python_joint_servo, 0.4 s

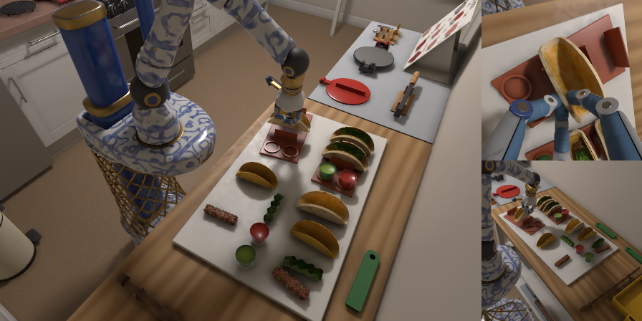R joints -55 22 -35 111 34 54 -44, 415 243 112, -8 24 -97, 70 70 12, 2, tips 0 -6 146, 11 7 147, -6 4 146. Torso joints 529. Base. Camera 715 -507 785, -36 56 -74, 84 55 1
arm.servo_j([-0.957, 0.389, -0.605, 1.935, 0.593, 0.948, -0.776])
arm.gripper.move(0.002)
arm.move_thumb(0.000, -0.006, 0.146)
arm.move_index(0.011, 0.007, 0.147)
arm.move_middle(-0.006, 0.004, 0.146)
torso.move(0.529)
base.move(0.000, 0.000, 0.000)

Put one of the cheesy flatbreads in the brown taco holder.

arm.servo_j([-0.915, 0.446, -0.561, 1.971, 0.653, 0.876, -0.854])
arm.gripper.move(0.000)
arm.move_thumb(0.000, 0.002, 0.143)
arm.move_index(0.001, 0.000, 0.141)
arm.move_middle(0.002, -0.001, 0.141)
